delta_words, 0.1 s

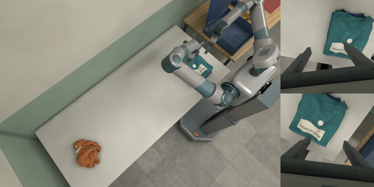R 587 1303 909, 0 100 0, 46 0 89, 109. L 400 1303 767, 1 100 0, 46 0 89, 109. Base. Camera 2425, -1 94 35, 100 1 0

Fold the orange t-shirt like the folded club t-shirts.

R left 2 near 1 tipaway 0 L left 1 near 2 tipaway 0 B500517499
